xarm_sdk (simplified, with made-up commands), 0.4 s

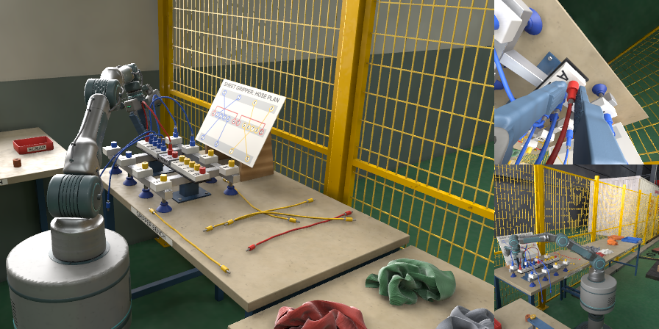R 415 592 999, 21 -21 -95, 77 64 3, 19. Base. Camera -146 -1365 1599, 44 83 -34, 89 -46 4
arm.set_servo_cartesian([414.7, 591.5, 998.7, 178.0, 17.2, 129.2])
arm.set_gripper_position(176)
base.move(0.0, 0.0, 0.0)

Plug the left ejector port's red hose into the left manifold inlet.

arm.set_servo_cartesian([416.0, 593.2, 1001.6, 178.0, 17.3, 129.2])
arm.set_gripper_position(250)
base.move(0.2, 0.0, 0.0)
